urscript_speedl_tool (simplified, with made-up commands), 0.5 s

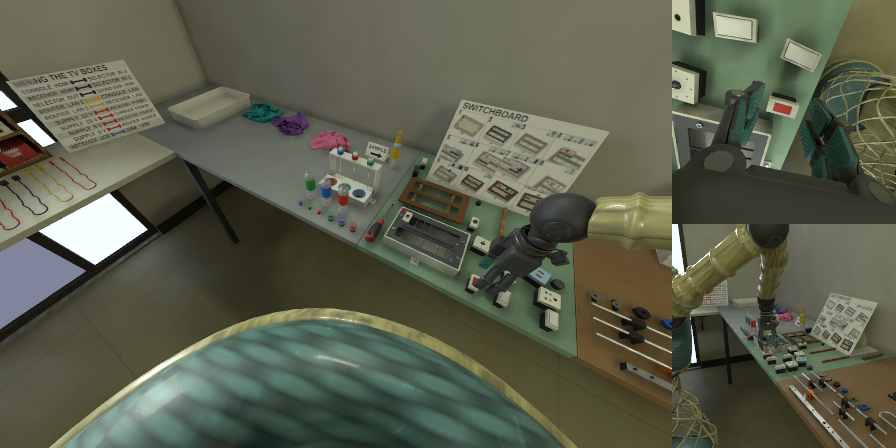R 389 525 258, -2 100 1, -54 0 -84, 55. Base. Camera 602, 0 77 63, 100 0 0

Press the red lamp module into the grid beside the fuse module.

speedl(in_tool([0.010, 0.002, 0.029, 0.00, 0.00, 0.00]), a=5)
rq_move(129)
set_base([0.000, 0.000, 0.002])
